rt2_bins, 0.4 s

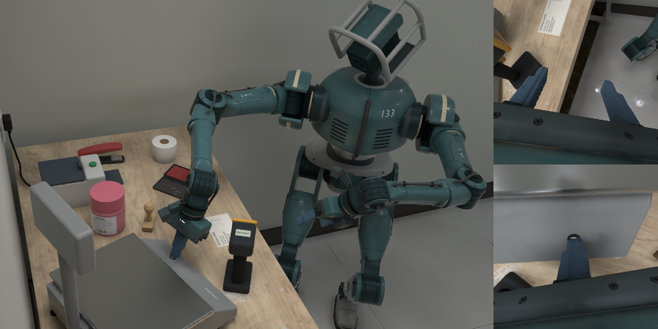R 612 -414 832, 20 -22 -96, -43 -89 11, 0. L 477 -92 906, -23 -59 -78, -61 71 -36, 76. Camera 1659 -121 1890, -81 -11 -58, -20 98 9

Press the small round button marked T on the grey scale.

0 114 126 155 130 129 124 253 134 123 126 115 139 142 79
